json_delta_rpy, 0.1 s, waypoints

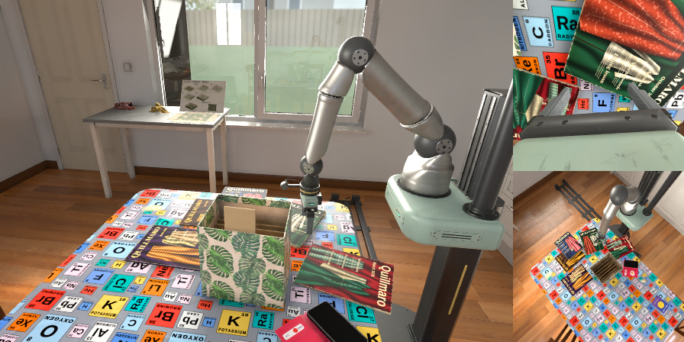R 418 31 67, 0 -1 -100, 14 -99 1, 110. Base. Camera 464 1005 691, 13 -90 -40, -99 -15 0

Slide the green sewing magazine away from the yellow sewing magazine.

{"arm": {"position": {"x": -0.3, "y": 0.0, "z": 0.2}, "rotation": {"roll": 0.0, "pitch": 0.0, "yaw": -0.2}}, "base": {"forward": 0.0, "left": 0.3, "turn_left": 0.0}}
